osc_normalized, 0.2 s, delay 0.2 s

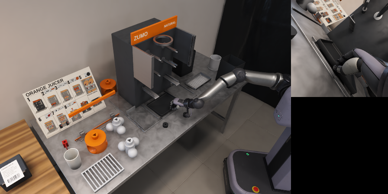R 723 -78 753, 37 -18 -91, 84 -37 41, 0, tips 13 34 104, 16 46 105, 3 43 105, -10 41 101. Base. Camera 741 940 1775, 12 -73 -68, -99 -16 0

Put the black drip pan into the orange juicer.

[-0.009, 0.000, -0.007, -0.018, -0.015, 0.001, 1.00, 0.000, 0.000, 0.000, 0.000, 0.000, 0.000, 0.000, 0.000, 0.000, 0.000, 0.000, 0.000, 0.000, 0.000, 0.000]
